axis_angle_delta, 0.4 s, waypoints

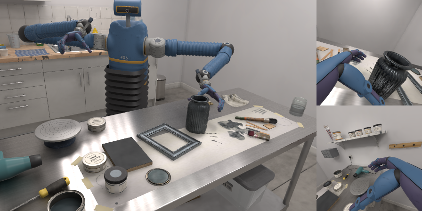R 734 -37 363, 61 56 -55, 73 -67 14, 116, tips 15 -27 139, 23 111 142, 6 111 142, -11 111 137. L 651 643 114, 80 -33 -50, -38 -93 0, 116, tips 15 47 126, 23 -132 128, 6 -132 128, -11 -133 123. Camera 1888 617 647, -90 -16 -42, -20 98 6

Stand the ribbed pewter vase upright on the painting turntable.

right position: 0.1 0.1 -0.1; rotation: 0.82 0.16 0.55 0.1
left position: 5.5 -2.5 -1.1; rotation: 0.90 -0.33 0.29 0.4; thumb: 0.0 -0.8 0.6; index: 0.0 0.9 0.7; middle: 0.0 0.9 0.7; ring: 0.0 0.8 0.6
